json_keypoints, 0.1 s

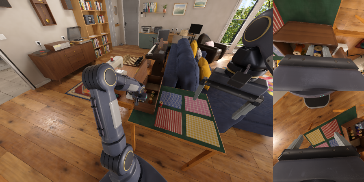R 377 10 437, 0 0 -100, 0 100 0, 110. L 451 415 104, 31 14 -94, -42 91 0, 27. Base. Head 44 40. Camera 33 60 685, 55 53 -65, 70 -72 0
{"right": {"points": [377.2, 10.6, 557.5, 377.1, -54.6, 437.6, 377.0, 75.4, 437.4]}, "left": {"points": [413.4, 397.6, 216.9, 441.3, 436.0, 104.2, 460.8, 393.8, 104.3]}, "base": [0.0, 0.0, 0.000], "head": [0.769, 0.706]}

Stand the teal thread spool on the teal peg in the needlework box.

{"right": {"points": [377.5, 10.5, 557.4, 377.4, -54.7, 437.4, 377.3, 75.3, 437.3]}, "left": {"points": [413.8, 398.0, 216.0, 438.3, 442.9, 103.2, 464.1, 387.1, 103.3]}}
